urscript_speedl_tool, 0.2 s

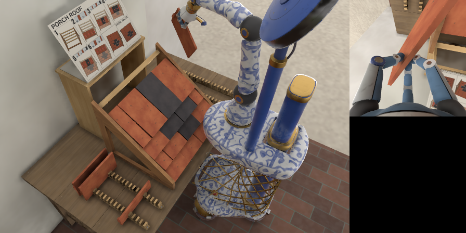R 32 929 1390, -26 85 46, -87 0 -49, 4, tips 0 -16 146, 3 5 145, -6 5 144. Base. Camera 2173, -1 78 63, 100 1 0

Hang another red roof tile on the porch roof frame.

speedl(in_tool([0.000, 0.000, 0.000, 0.00, 0.00, 0.00]), a=5)
rq_move(197)
set_thumb([0.000, 0.000, 0.000])
set_index([0.000, 0.000, 0.000])
set_middle([0.000, 0.000, 0.000])
set_base([0.000, 0.026, 0.00])
